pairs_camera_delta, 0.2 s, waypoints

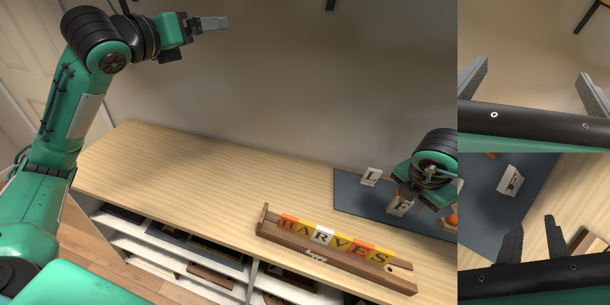R 468 130 533, 34 63 70, 34 61 -71, 27. L -57 -255 436, 66 -44 61, 73 16 -67, 110. Base. Camera 589, 0 -75 -66

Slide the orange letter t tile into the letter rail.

R: position x=+19 y=-11 z=+12 rotation rx=-0.1 ry=-7.2 rz=-6.2 | L: position x=+1 y=+0 z=+0 rotation rx=+0.1 ry=+0.0 rz=+0.0 | base forward=+0 left=+0 turn_left=+0.0
